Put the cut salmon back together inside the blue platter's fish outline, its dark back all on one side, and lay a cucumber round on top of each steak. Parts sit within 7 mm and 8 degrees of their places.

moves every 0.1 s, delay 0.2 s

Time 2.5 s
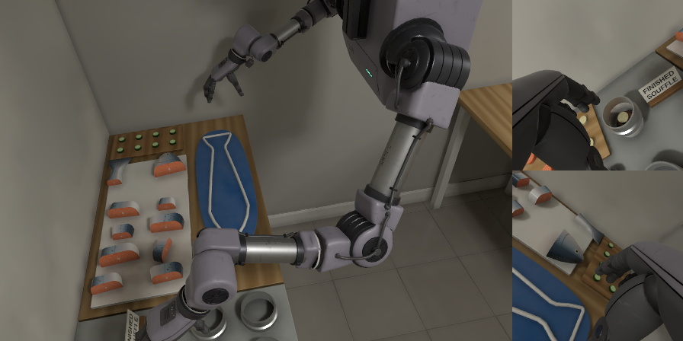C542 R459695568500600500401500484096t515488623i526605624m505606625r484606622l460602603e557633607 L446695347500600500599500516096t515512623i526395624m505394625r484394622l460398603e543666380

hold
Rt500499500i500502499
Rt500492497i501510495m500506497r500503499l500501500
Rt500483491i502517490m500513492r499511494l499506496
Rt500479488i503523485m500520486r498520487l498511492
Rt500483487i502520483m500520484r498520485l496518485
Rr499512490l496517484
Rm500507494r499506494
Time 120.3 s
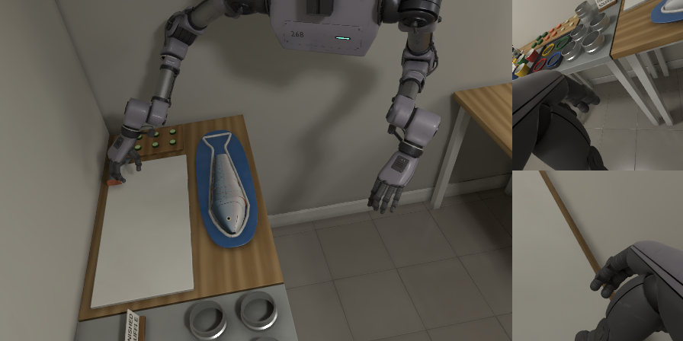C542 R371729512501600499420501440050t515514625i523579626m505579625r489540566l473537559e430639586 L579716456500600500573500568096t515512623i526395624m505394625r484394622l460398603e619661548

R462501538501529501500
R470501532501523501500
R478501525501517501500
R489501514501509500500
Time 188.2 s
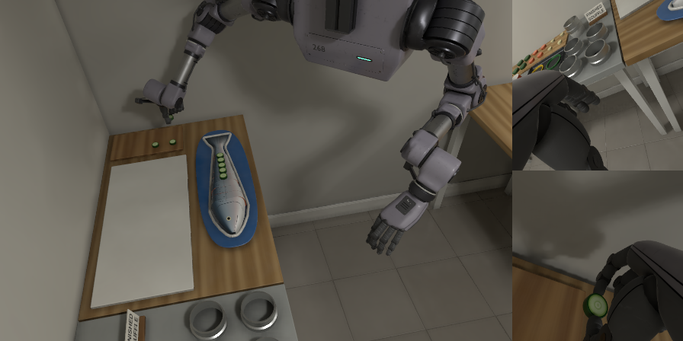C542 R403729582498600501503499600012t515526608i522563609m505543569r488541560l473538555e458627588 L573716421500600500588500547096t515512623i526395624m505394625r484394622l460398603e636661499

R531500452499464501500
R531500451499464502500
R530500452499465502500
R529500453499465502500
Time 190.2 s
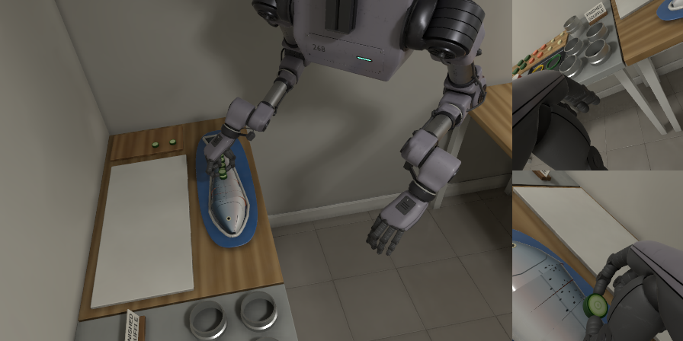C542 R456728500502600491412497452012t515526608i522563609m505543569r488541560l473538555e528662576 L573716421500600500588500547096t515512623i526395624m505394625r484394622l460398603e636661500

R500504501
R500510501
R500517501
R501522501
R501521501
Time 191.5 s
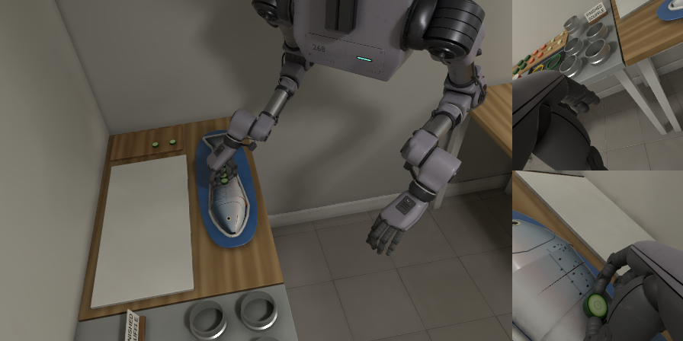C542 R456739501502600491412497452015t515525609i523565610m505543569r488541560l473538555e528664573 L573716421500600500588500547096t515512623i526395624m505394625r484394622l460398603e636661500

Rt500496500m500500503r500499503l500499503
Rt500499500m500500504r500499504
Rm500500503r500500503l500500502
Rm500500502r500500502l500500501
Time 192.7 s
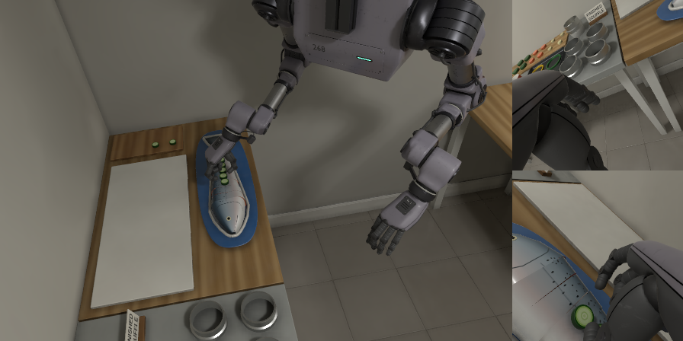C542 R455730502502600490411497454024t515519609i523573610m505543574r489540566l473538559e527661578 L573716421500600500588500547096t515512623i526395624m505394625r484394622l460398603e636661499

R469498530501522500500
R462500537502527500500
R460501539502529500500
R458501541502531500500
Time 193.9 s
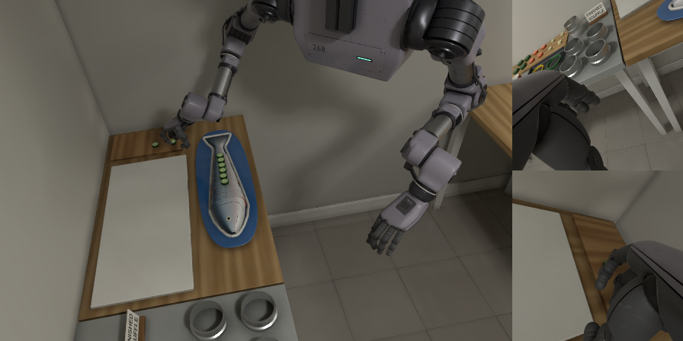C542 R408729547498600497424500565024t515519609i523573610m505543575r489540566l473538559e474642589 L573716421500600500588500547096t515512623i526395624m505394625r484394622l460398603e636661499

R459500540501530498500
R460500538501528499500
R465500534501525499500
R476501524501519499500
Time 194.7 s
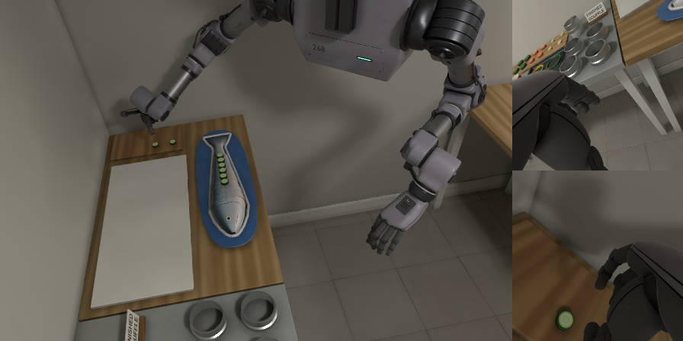C542 R383729571501600499476501597024t515519609i523573610m505543575r489540566l473538559e458645576 L573716421500600500588500547096t515512623i526395624m505394625r484394622l460398603e636661500

hold
R500506500
R499513500
R500524499
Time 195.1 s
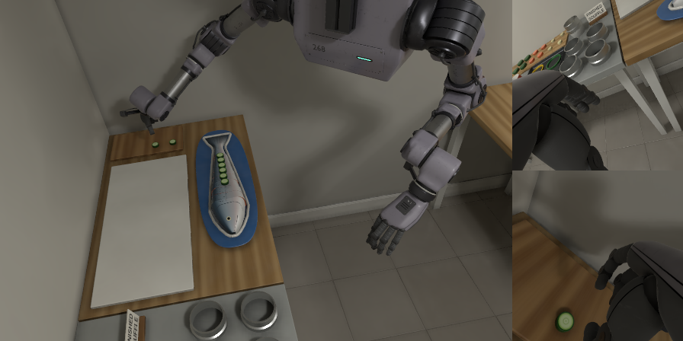C542 R383731572500600499476501597024t515519609i523573610m505543575r489540566l473538559e459646575 L573716421500600500588500547096t515512623i526395624m505394625r484394622l460398603e636661500

R500533500
R500539500501500501500
R500538500t500502500i500498500
R500529499t500506500i499495500
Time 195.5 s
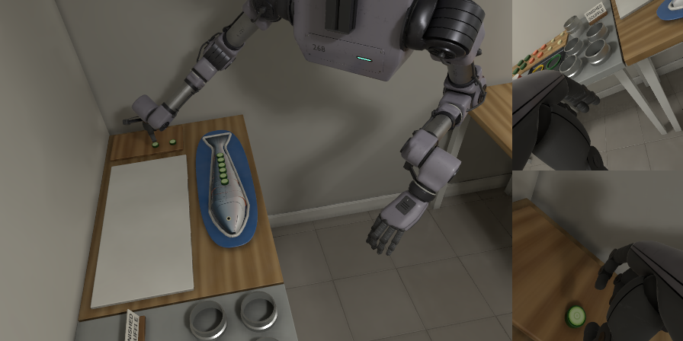C542 R382745572500600500476500597024t515519609i523573610m505543575r489540566l473538559e461657563 L573716421500600500588500547096t515512623i526395624m505394625r484394622l460398603e636661500

R500518499501499500500
R500508500i499495500
Ri499495500
Ri499495500
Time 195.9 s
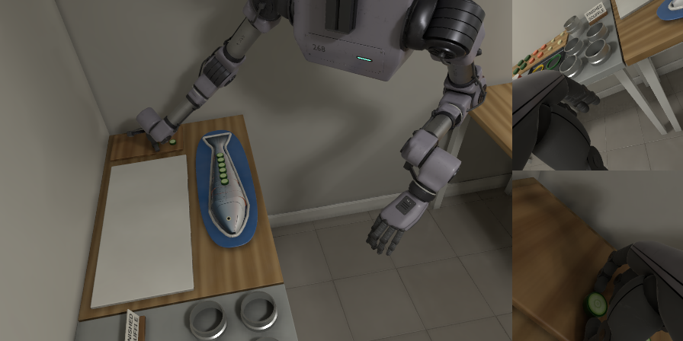C542 R382751571501600500476500597016t515525609i523568610m505543575r489540566l473538559e460662553 L573716421500600500588500547096t515512623i526395624m505394625r484394622l460398603e636661500

Rt500502500i499495500
Rt500499499i500499499m500500499
Rt501500499i500499499m500500497r500500498l500500498
Rt501503499i500497499r500500497
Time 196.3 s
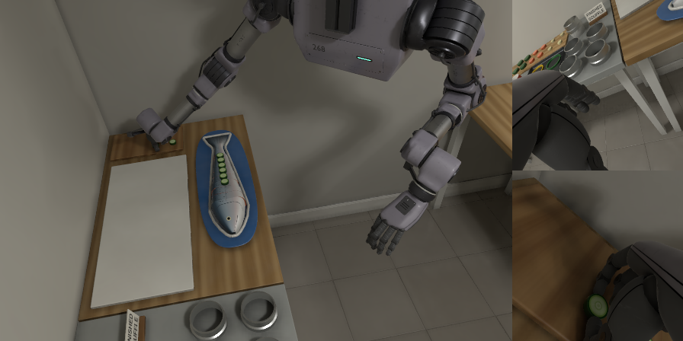C542 R382751572500600501476500597014t515525608i522564609m505543574r489540566l473538559e461662553 L573716421500600500588500547096t515512623i526395624m505394625r484394622l460398603e636661500

R500498500m500500497r500500497l500500497
R500493500m500500497r500500497
R500482501r500501498l500501498
R499470501m500500498
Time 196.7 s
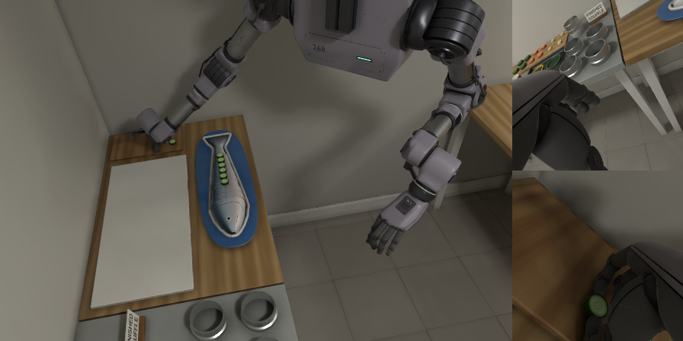C542 R383749571500600501476500597013t516526608i522563610m505543570r489540562l473538556e461662555 L573716421500600500588500547096t515512623i526395624m505394625r484394622l460398603e636661500

R499461501r500500499
R501458499499499500500
R507466492499495500500
R515476484500489500500
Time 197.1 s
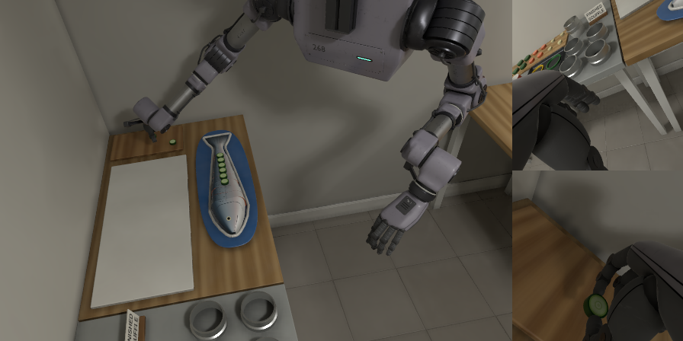C542 R383735572500600500475499597012t516526608i522563610m505543568r489541561l473539555e461652571 L573716421500600500588500547096t515512623i526395624m505394625r484394622l460398603e636661499

R526488472500482500500
R534496464499477501500
R538500460499474501500
R540501457499472501500
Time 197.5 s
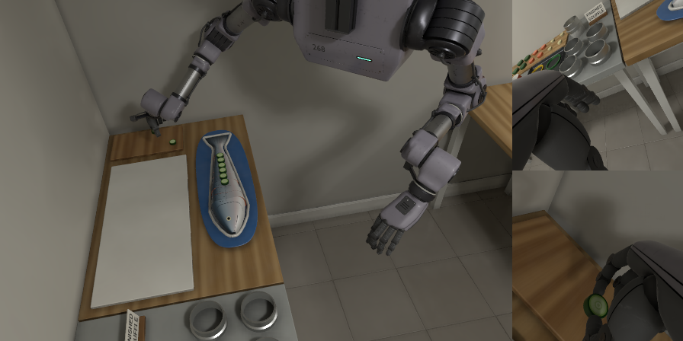C542 R392729561498600501454499589012t516526608i522563610m505543568r489541561l473539555e464642583 L573716421500600500588500547096t515512623i526395624m505394625r484394622l460398603e636661499

R539500457499472501500t499501500
R539500458498472501500
R540500457498471501500
R541500457498472501500
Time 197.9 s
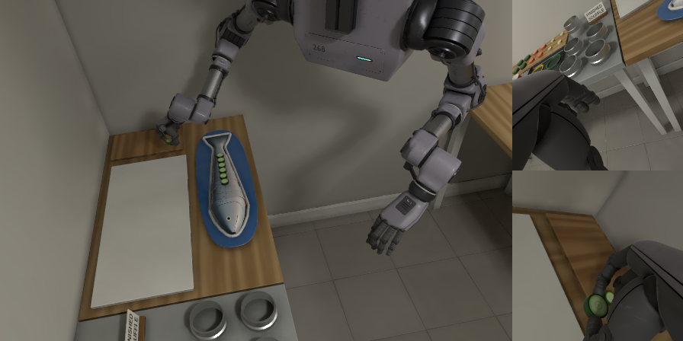C542 R411729541497600498419498559012t515526609i522563610m505543568r489541561l473539555e477647587 L573716421500600500588500547096t515512623i526395624m505394625r484394622l460398603e636661500

R540500457498472501500
R539501459498472500500
R539501458498472500500
R539500457498472500500
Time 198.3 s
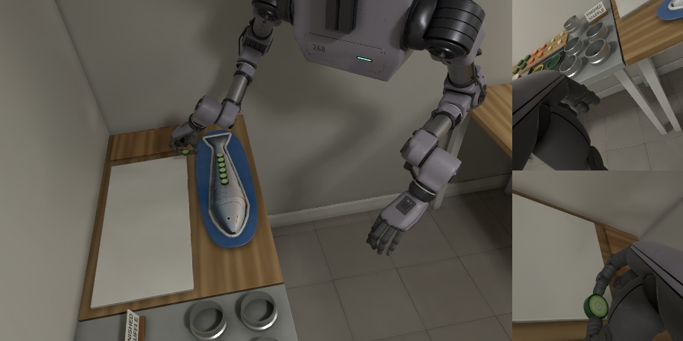C542 R426729526497600496404498527012t515526609i522563610m505543568r489541561l473539555e497656586 L573716421500600500588500547096t515512623i526395624m505394625r484394622l460398603e636661500

R539500457498472501500
R539500458498471500500
R539501458498472500500
R537500459497473500500
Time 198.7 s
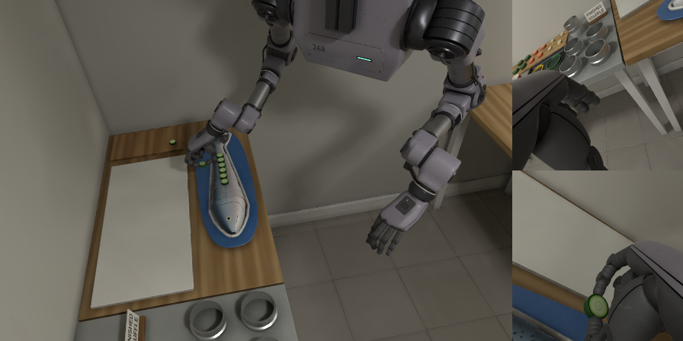C542 R442728508498600493401497486012t515526609i522563610m505543568r489541561l473539555e517663578 L573716421500600500588500547096t515512623i526395624m505394625r484394622l460398603e636661500

R530501466498478499500
R522500475498484499500
R513501485499490499500
R506501494499495499500
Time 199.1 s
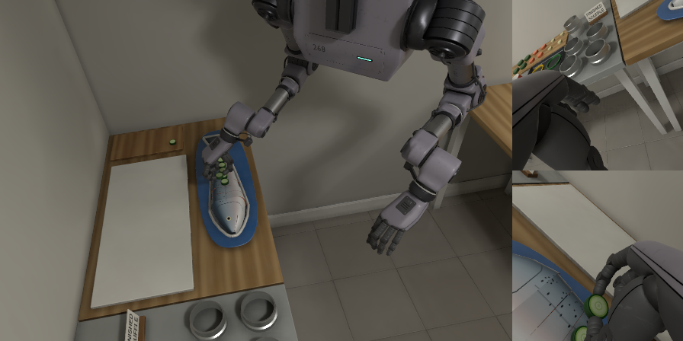C542 R455728494501600491410497456012t515526609i522563610m505543568r489541561l473539555e532666567 L573716421500600500588500547096t515512623i526395624m505394625r484394622l460398603e636661500

hold
hold
hold
R500504500
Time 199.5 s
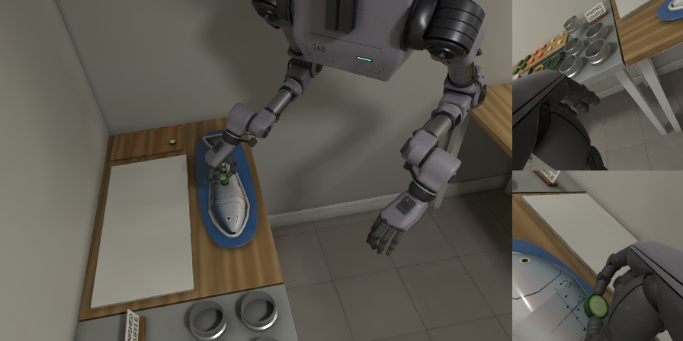C542 R457728492502600490412497452012t515526609i522563610m505543568r489541561l473539555e533667567 L573716421500600500588500547096t515512623i526395624m505394625r484394622l460398603e636661500

R500509501
R501517501
R501521501
R501519501
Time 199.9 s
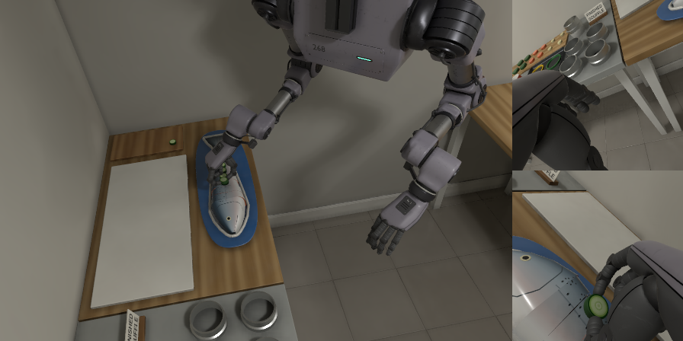C542 R457733493502599490412497452012t515526609i522563610m505543568r489541561l473539555e533667566 L573716421500600500588500547096t515512623i526395624m505394625r484394622l460398603e636661500

R500513501t501501499i500498499
R500508500t500501500i500499500
Rt500499500i500501500
R500501500
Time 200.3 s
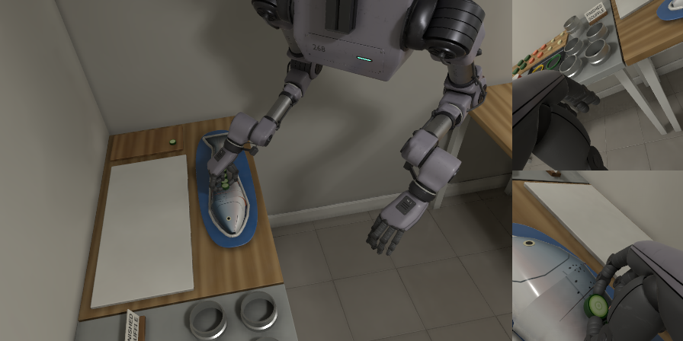C542 R457738493502599490412497452012t515526609i522563610m505543568r489541561l473539555e532668565 L573716421500600500588500547096t515512623i526395624m505394625r484394622l460398603e636661500

Rt500499500i500501500
Rt500498500i500501500
Rt500496500i500503500
Rt501494500i501508500m500500502r500500502l500500501
Rm500500504r500499503l500499503
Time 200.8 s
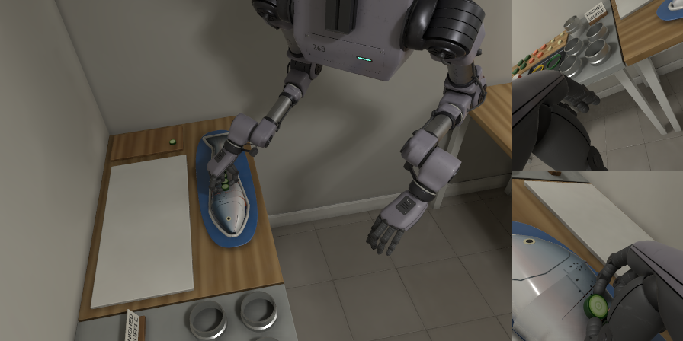C542 R457739493502599490412497452016t514524609i523565610m505543568r489541561l473539555e532668565 L573716421500600500588500547096t515512623i526395624m505394625r484394622l460398603e636661500

Rt501499500m500500504r500499504l500499503
Rm500500503l500499503
Rm500500502r500500502
hold
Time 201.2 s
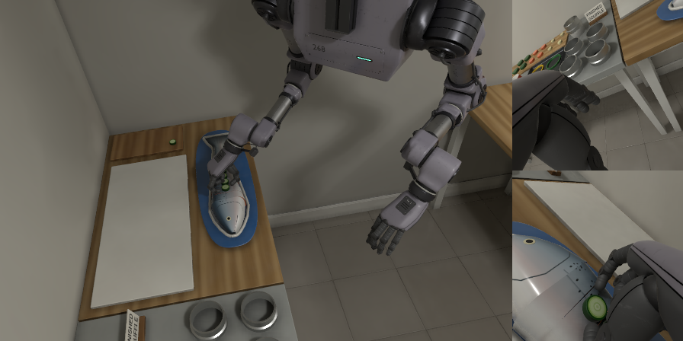C542 R457739493502599490412497452024t515519609i523573610m505543572r489540564l473538558e532668565 L573716421500600500588500547096t515512623i526395624m505394625r484394622l460398603e636661500

R500496500
R500492500
R500483500
R500477501500501500500
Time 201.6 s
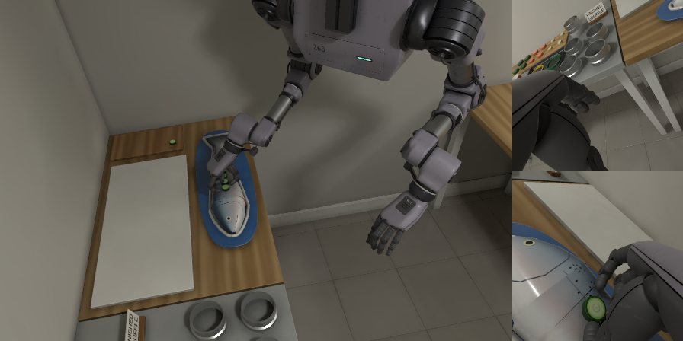C542 R457737493502599490412497452023t516520609i523573610m505543574r489540566l473537559e532667565 L573716421500600500588500547096t515512623i526395624m505394625r484394622l460398603e636661500

R497479505500504500500
R493487511501509500500
R485494520501517500500
R479499529501525500500
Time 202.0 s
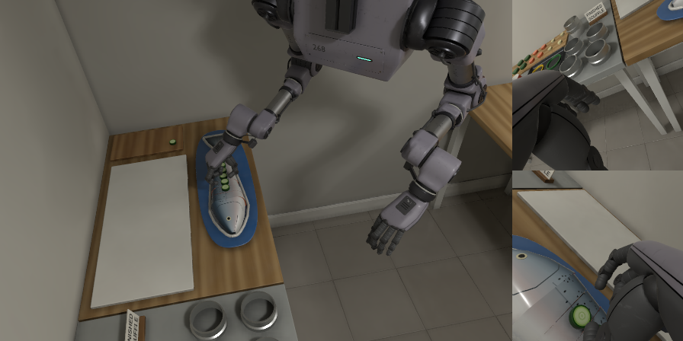C542 R456729495501600490409497458023t516520609i523573610m505543574r489540566l473537559e532666568 L573716421500600500588500547096t515512623i526395624m505394625r484394622l460398603e636661499

R474500537502531500500
R472500541502534500500
R470501543502536500500
R470501543502536499500
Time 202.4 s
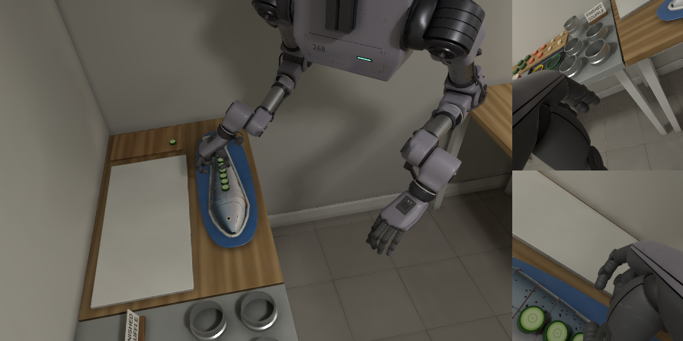C542 R446728509498600492400498498023t516520609i523573610m505543574r489540566l473537559e523664576 L573716421500600500588500547096t515512623i526395624m505394625r484394622l460398603e636661499

R470500542502536499500
R471500542502536499500
R471501542502536499500
R470501541502535498500
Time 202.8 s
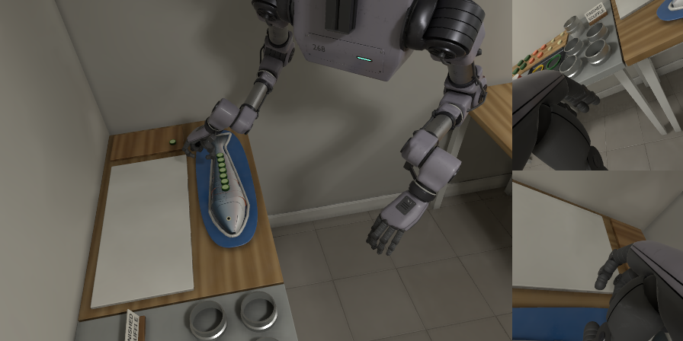C542 R433729527496600495413499549023t516520609i523573610m505543574r489540566l473537559e505661581 L573716421500600500588500547096t515512623i526395624m505394625r484394622l460398603e636661499

R470501542502536498500
R470500542502536498500
R471500542501535498500
R470500543501536498500
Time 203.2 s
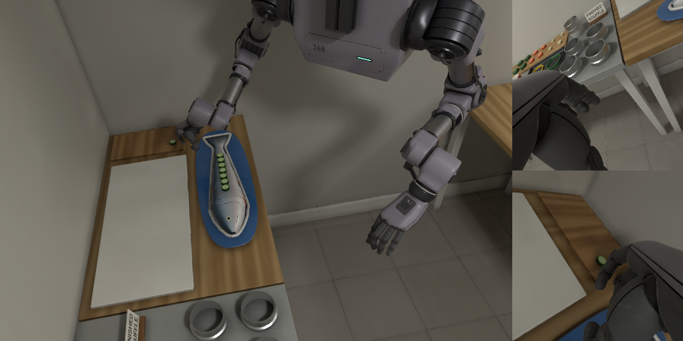C542 R420729545497600498448500585023t516520609i523573610m505543574r489540566l473537559e483653585 L573716421500600500588500547096t515512623i526395624m505394625r484394622l460398603e636661499

R470500543501536497500
R470500541500535498500
R473499538500532498500
R477499533500528498500
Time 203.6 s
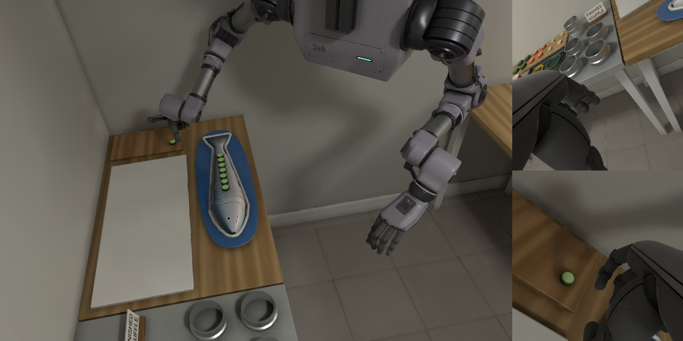C542 R408729563499600499497501600023t516520609i523573610m505543574r489540566l473537559e464641584 L573716421500600500588500547096t515512623i526395624m505394625r484394622l460398603e636661499

R485500522500519499500
R492500513500511500500
R498500505
R499500501500501500500
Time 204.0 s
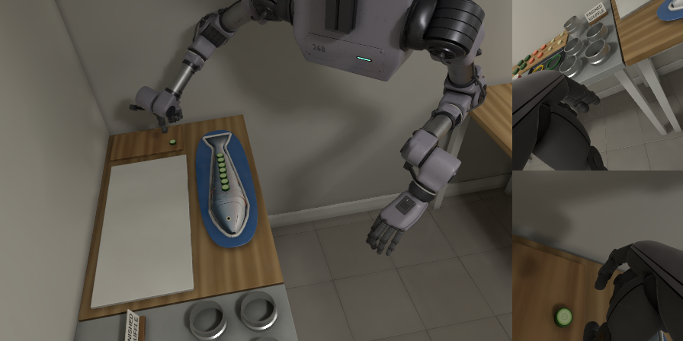C542 R401729573500600499527501596023t516520609i523573610m505543574r489540566l473537559e458639580 L573716421500600500588500547096t515512623i526395624m505394625r484394622l460398603e636661500

hold
hold
R500506501
R499513501501500500500
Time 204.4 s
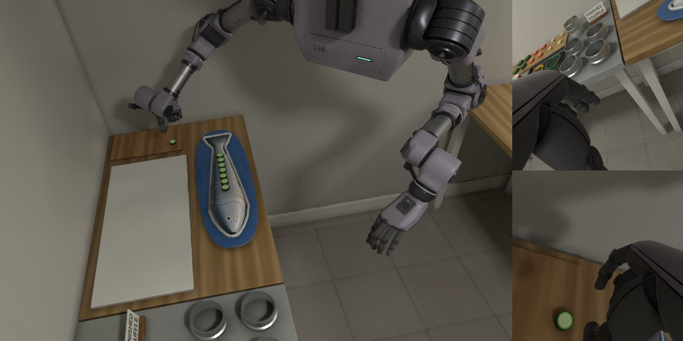C542 R400729573500600499528501596023t516520609i523573610m505543574r489540566l473537559e457639580 L573716421500600500588500547096t515512623i526395624m505394625r484394622l460398603e636661500

R500524501
R500533500501499500500
R500539500
R500539500t500502500i500498500
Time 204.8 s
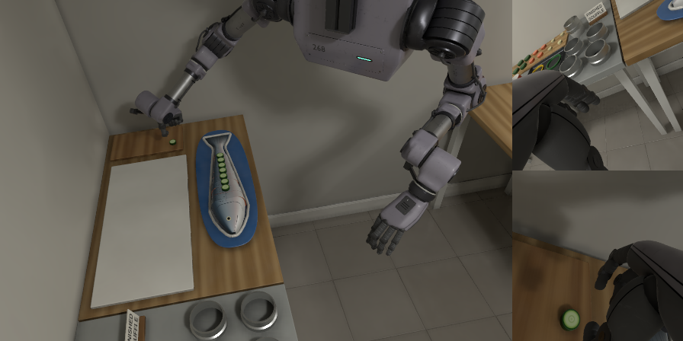C542 R400738574501600500528500596023t516520609i523573610m505543574r489540566l473537559e462651573 L573716421500600500588500547096t515512623i526395624m505394625r484394622l460398603e636661500

R500530500t500505500i500494500
R500518500501499501500
R499508501i500494500
R500503500t500502500i500494500
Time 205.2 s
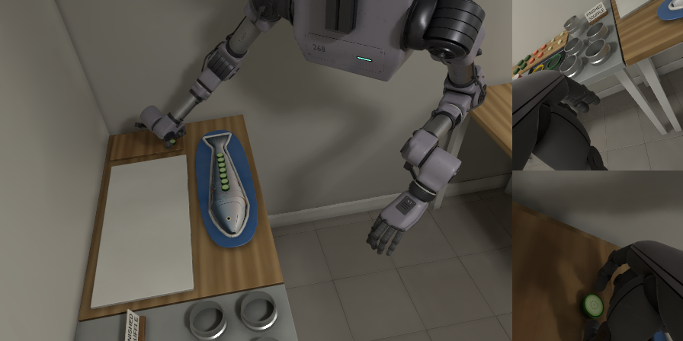C542 R400751574501600500527499596016t516524609i523567610m505543574r489540566l473537559e464661560 L573716421500600500588500547096t515512623i526395624m505394625r484394622l460398603e636661500

hold
Rt500499500i500499500
Rt500500499i500498498m500500499r500500499l500500499
Rm500500497r500501498l500500498
R500500500t500502499i500497499r500500497
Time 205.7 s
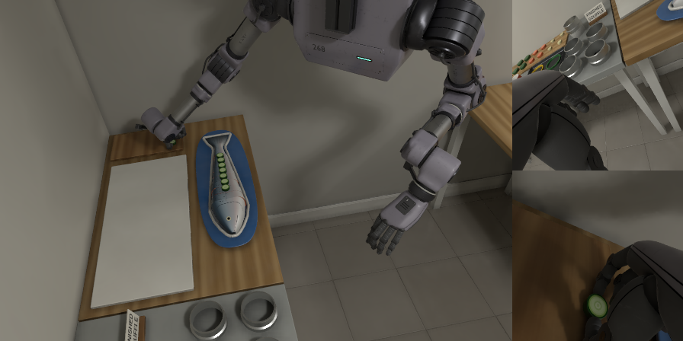C542 R400751574500600501527499596014t515524608i522564610m505543574r489540566l473537559e464662559 L573716421500600500588500547096t515512623i526395624m505394625r484394622l460398603e636661500

R500495500t500502500i500498500m500500497r500500497l500500498
R500488500
R499475501
R499465501i500497499m500501498r500501499l500501499
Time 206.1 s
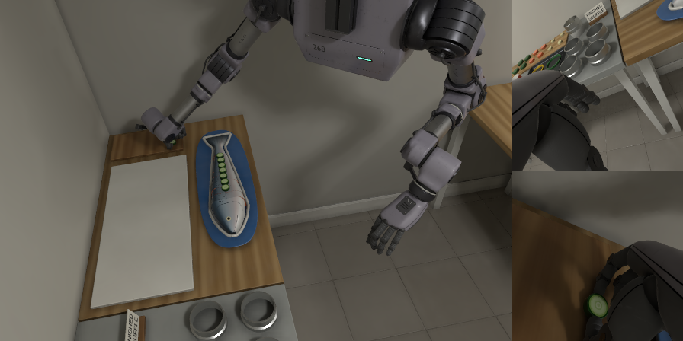C542 R400750574500600501527499596013t515525608i522563609m505543570r489540562l473537557e464660562 L573716421500600500588500547096t515512623i526395624m505394625r484394622l460398603e636661499

R500459500500499500500
R503461496500497500500
R509472487500490499500
R516483476500483499500
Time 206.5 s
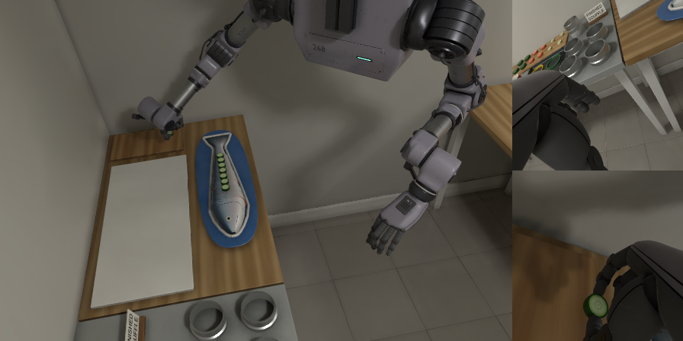C542 R400736574499600501526499597013t515526608i522563609m505544568r489541561l473538556e461647577 L573716421500600500588500547096t515512623i526395624m505394625r484394622l460398603e636661499

R524493465499475500500
R528498457499468501500
R530501454499465501500
R531501452500465501500
